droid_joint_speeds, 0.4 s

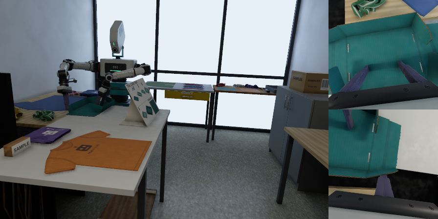R joints 97 26 -111 53 -67 64 -68, 666 -196 32, 21 21 -95, 98 0 21, 0. L joints 95 19 -103 89 -77 60 -24, 471 -35 18, 0 -35 -94, -100 0 0, 110. Torso joints 332. Base. Camera 2278 708 480, -96 -11 -24, -12 99 4

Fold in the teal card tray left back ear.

[0.03, -0.08, 0.03, 0.07, 0.01, 0.04, 0.15, 1.00, 0.00, 0.00, 0.00, 0.00, 0.00, 0.00, 0.00, 0.14, 0.000, 0.000, 0.000, 0.000]
